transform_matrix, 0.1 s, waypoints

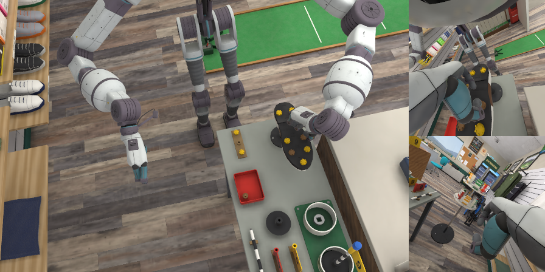R 664 -414 992, 36 -7 -93, 93 -7 37, 13, tips 24 35 134, 26 82 136, 9 54 93. L 631 195 957, 0 -2 -100, 93 38 -1, 17, tips 24 -32 133, 26 -85 136, 9 -55 93. Base. Camera 1260 -233 2255, -48 5 -88, 25 97 -8
right matrix: 0.092 0.927 0.364 0.664 0.995 -0.071 -0.070 -0.414 -0.039 0.369 -0.929 0.992; gripper: 0.013; thumb: 0.024 0.035 0.134; index: 0.026 0.082 0.136; middle: 0.009 0.054 0.093
left matrix: -0.377 0.926 -0.002 0.631 0.926 0.377 -0.023 0.195 -0.020 -0.011 -1.000 0.957; gripper: 0.017; thumb: 0.024 -0.032 0.133; index: 0.026 -0.085 0.136; middle: 0.009 -0.055 0.093
base: 0.000 0.000 0.000

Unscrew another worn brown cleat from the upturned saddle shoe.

right matrix: 0.091 0.927 0.365 0.664 0.995 -0.074 -0.062 -0.414 -0.031 0.369 -0.929 0.992; gripper: 0.014; thumb: 0.024 0.034 0.134; index: 0.025 0.081 0.136; middle: 0.009 0.054 0.092
left matrix: -0.382 0.924 -0.005 0.646 0.924 0.381 -0.017 0.200 -0.013 -0.011 -1.000 0.943; gripper: 0.018; thumb: 0.025 -0.032 0.134; middle: 0.009 -0.055 0.092
